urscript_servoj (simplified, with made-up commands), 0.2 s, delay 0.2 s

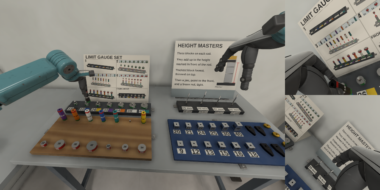R joints 96 55 -41 113 74 -111 46, 480 -291 303, 0 0 -100, 100 0 0, 96, tips 15 -12 123, 21 106 124, 4 106 125. L joints 95 38 -77 76 55 -77 55, 674 271 125, 0 0 -100, -96 -27 0, 8, tips 15 -29 125, 16 -58 126, 6 -45 63. Torso joints 261. Base. Camera 174 -4 463, 81 -4 -59, -5 -100 0
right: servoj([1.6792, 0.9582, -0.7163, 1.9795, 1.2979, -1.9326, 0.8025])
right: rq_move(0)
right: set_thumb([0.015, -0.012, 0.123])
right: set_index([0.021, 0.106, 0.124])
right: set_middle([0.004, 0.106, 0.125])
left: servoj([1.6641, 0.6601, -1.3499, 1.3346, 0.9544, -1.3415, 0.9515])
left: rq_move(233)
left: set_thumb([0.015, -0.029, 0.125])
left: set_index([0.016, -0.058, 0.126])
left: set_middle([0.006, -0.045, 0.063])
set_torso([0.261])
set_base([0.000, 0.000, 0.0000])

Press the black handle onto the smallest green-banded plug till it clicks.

right: servoj([1.6810, 0.9579, -0.7158, 1.9783, 1.2987, -1.9340, 0.8019])
left: servoj([1.6704, 0.6387, -1.3595, 1.0079, 0.9774, -1.2158, 0.8029])
left: rq_move(255)
left: set_thumb([0.016, -0.044, 0.121])
left: set_index([0.018, -0.043, 0.121])
set_base([0.000, 0.000, 0.0001])
